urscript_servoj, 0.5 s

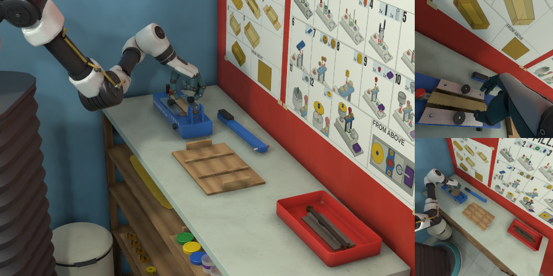R joints 22 22 78 -15 -90 71, 480 -494 102, 0 0 -100, 19 -98 0, 46, tips 15 17 125, 24 77 125, 6 77 125, -10 40 66, -22 39 59. Torso joints 431. Base. Camera -1464 -777 859, 90 10 -42, 11 -99 0
servoj([0.3918, 0.3913, 1.3648, -0.2536, -1.5682, 1.2372])
rq_move(133)
set_thumb([0.015, 0.017, 0.125])
set_index([0.024, 0.077, 0.125])
set_middle([0.006, 0.077, 0.125])
set_ring([-0.010, 0.040, 0.066])
set_little([-0.022, 0.039, 0.059])
set_torso([0.431])
set_base([0.000, 0.000, 0.0000])

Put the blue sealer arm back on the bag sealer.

servoj([0.2546, 0.7142, 1.3321, 0.1246, -1.2957, 1.0629])
set_thumb([0.015, 0.016, 0.125])
set_little([-0.021, 0.039, 0.059])
set_base([0.000, 0.000, -0.0005])
